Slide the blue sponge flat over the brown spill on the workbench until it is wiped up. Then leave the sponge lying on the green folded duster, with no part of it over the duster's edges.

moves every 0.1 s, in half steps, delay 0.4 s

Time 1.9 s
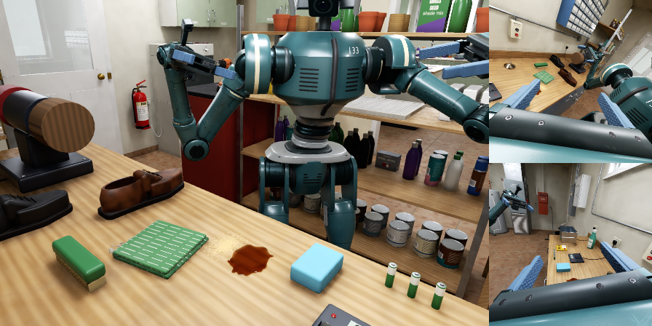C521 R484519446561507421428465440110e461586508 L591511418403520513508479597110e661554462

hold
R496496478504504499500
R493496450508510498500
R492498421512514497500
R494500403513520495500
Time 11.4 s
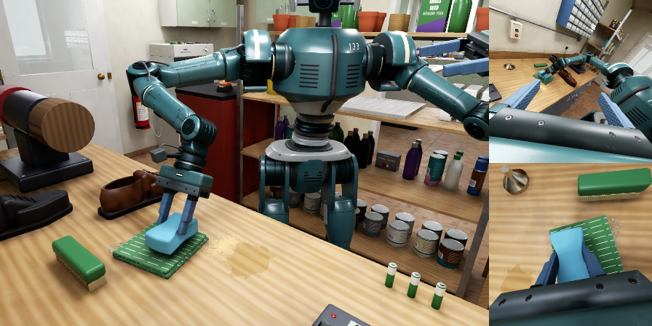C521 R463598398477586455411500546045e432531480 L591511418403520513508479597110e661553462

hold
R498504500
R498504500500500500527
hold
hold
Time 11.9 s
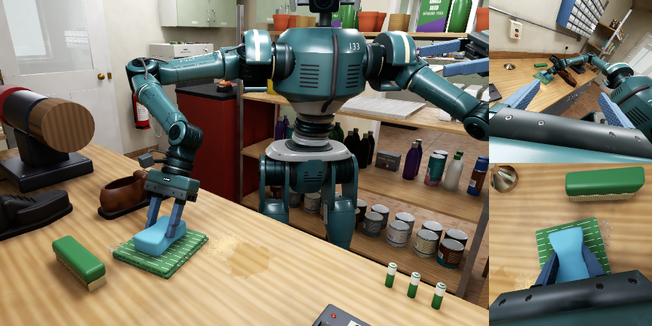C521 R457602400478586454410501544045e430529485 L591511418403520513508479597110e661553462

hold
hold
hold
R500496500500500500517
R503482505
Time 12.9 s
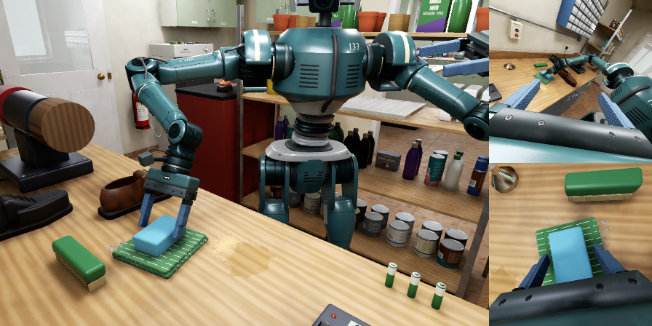C521 R457600401478586454410501544088e430529486 L591511418403520513508479597110e661553462

R513438528502502500500
R509456520
R506476509
hold
hold
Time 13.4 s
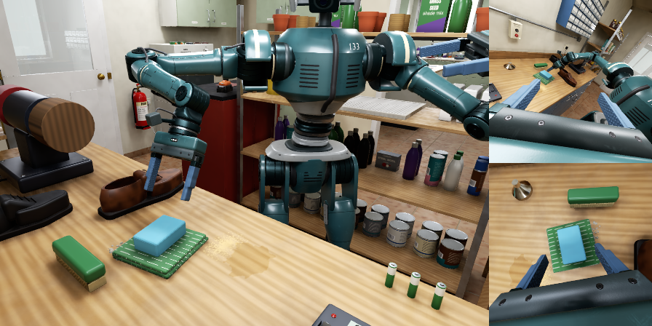C521 R461580408478586454410500544089e428523493 L591511418403520513508479597110e661553462

hold
hold
hold
hold
hold
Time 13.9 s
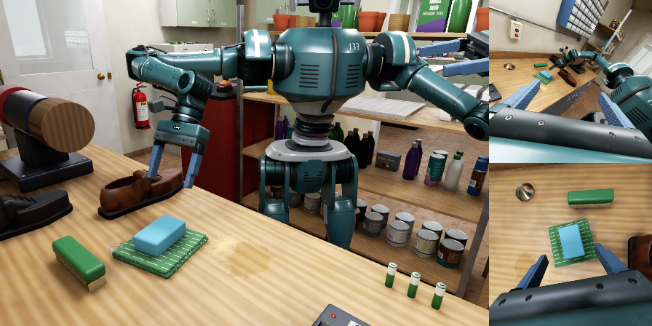C521 R462576410478586455410500544089e427522494 L591511418403520513508479597110e661553462

hold
hold
hold
hold
hold
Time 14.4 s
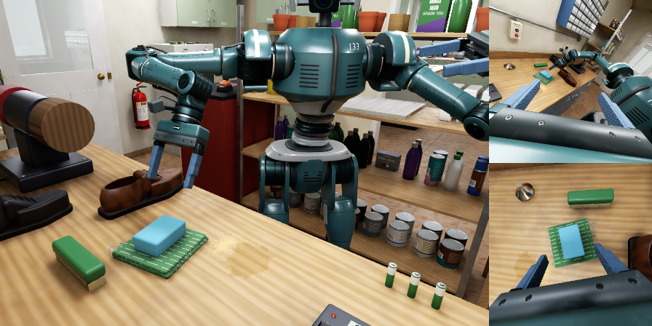C521 R462576410478586455410500544089e427522494 L591511418403520513508479597110e661553462

hold
hold
hold
hold
hold
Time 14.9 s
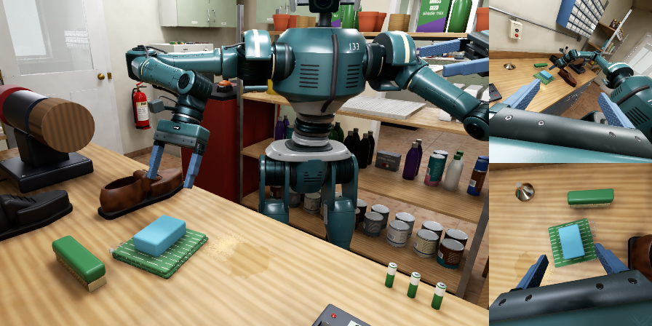C521 R462576410478586455410500544089e427522494 L591511418403520513508479597110e661553462

hold
hold
hold
hold
hold
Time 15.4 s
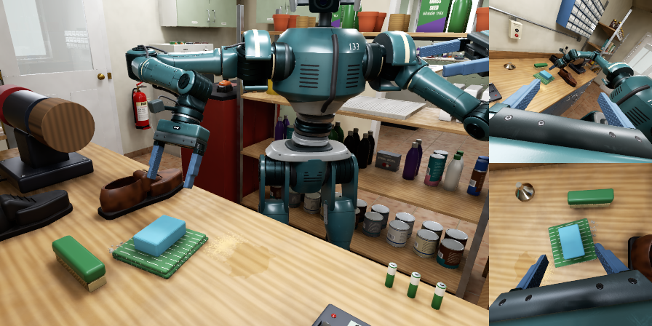C521 R462576410478586455410500544089e427522494 L591511418403520513508479597110e661553462

done
